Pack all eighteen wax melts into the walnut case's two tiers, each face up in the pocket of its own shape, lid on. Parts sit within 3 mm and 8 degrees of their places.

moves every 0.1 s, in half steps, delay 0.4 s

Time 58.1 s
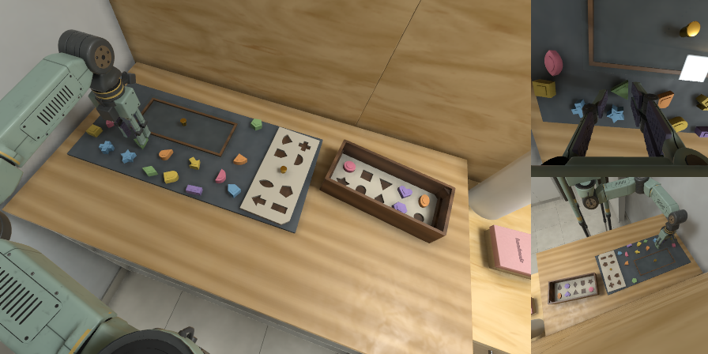C560 R419650369500600500597500477038e397596282

R500514500
R500518500
R500518500
R500516500
R500510500500500500462
R500506500
hold
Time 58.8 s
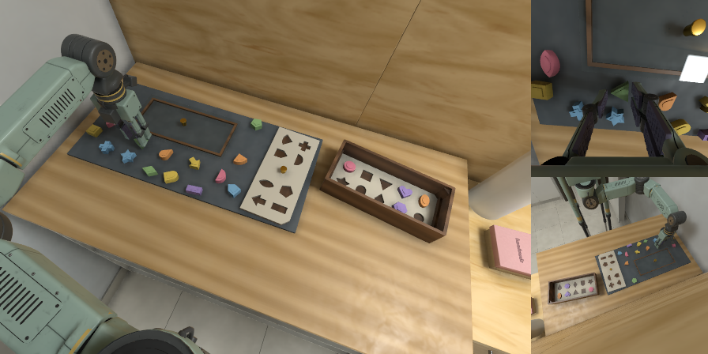C560 R419652369500600500597500477038e396597282

R500502500
hold
hold
hold
hold
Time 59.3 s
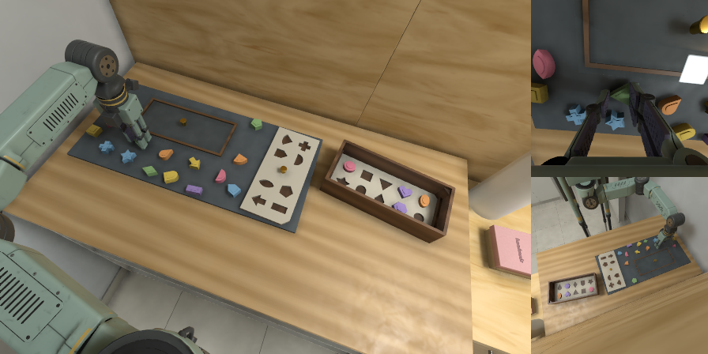C560 R419655369500600500597500477031e396598282

R500486500
R503468500
R517450497500498500500
R538440493500494500500
R574452487499490501500
R606468480499486501500
